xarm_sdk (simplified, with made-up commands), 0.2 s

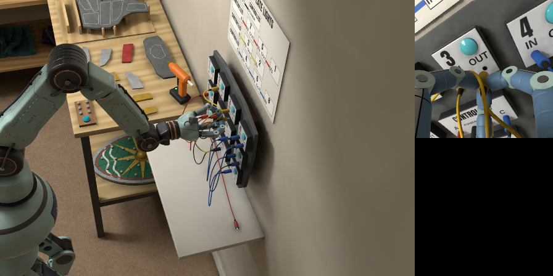R 654 -61 1171, 100 1 2, 2 -50 -87, 7, tips 0 -12 132, 10 6 133, -9 6 133. Base. Camera 168 -1186 2425, 24 63 -74, 95 -31 5
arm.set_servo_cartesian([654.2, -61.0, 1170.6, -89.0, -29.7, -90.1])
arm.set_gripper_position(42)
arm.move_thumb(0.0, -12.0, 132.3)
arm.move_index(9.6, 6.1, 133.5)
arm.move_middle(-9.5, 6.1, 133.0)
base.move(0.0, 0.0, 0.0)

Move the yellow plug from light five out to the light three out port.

arm.set_servo_cartesian([662.2, -61.3, 1170.2, -89.5, -29.5, -90.4])
arm.set_gripper_position(0)
arm.move_thumb(0.0, 3.0, 121.3)
arm.move_index(-10.4, -5.9, 115.0)
arm.move_middle(9.5, -5.4, 115.5)
base.move(-0.2, 0.0, 0.0)
